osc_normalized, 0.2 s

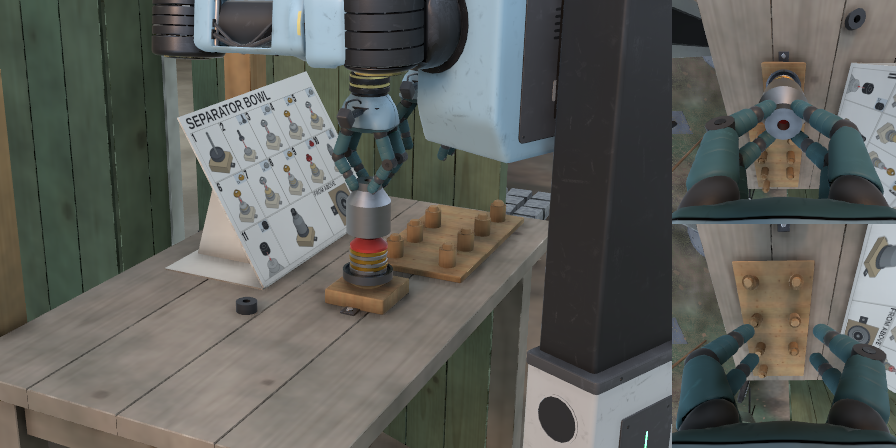R 432 -177 179, 0 0 -100, 91 41 0, 60, tips 19 -38 131, 19 38 131, -19 38 131, -19 -38 131. L 342 23 181, 0 0 -100, 91 41 0, 14, tips 19 14 131, 19 -16 131, -19 -16 130, -19 15 130. Base. Camera -805 993 640, 74 -59 -33, -62 -78 0

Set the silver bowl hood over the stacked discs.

[0.000, 0.000, 0.000, 0.000, 0.000, 0.000, -0.09, 0.000, 0.000, 0.000, 0.000, 0.000, 0.000, 0.000, 0.000, 0.000, 0.000, 0.000, 0.000, -0.002, 0.000, -0.127, 0.000, 0.000, 0.000, 1.00, 0.000, 0.000, 0.000, 0.000, 0.000, 0.000, 0.000, 0.000, 0.000, 0.000, 0.000, 0.000, 0.000, 0.000, 0.000]
